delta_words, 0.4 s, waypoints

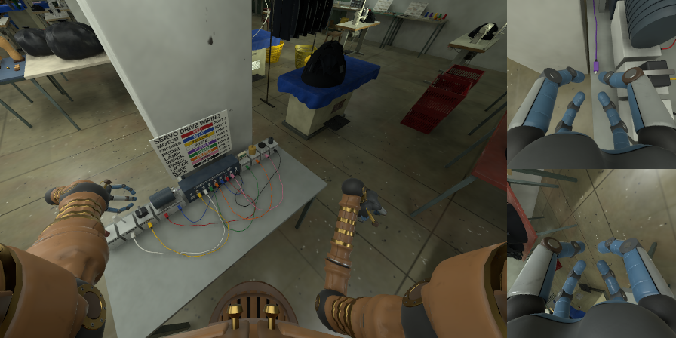R 570 783 391, 64 77 5, -61 46 65, 39, tips 0 -29 179, 29 0 179, 0 29 179, -29 0 179. L -702 871 504, 54 75 39, 84 -47 -27, 44, tips 0 32 179, 32 0 180, 0 -32 179, -32 0 179. Base. Head 0 50. Camera 973, 0 77 64, 100 0 0

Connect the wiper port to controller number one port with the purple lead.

R right 0 close 1t500500499i500500500m500500500r500500500 L right 24 down 9 away 13 tipaway 0 close 8t500495498i493500498m500505497r505500498 B500500500 E500499
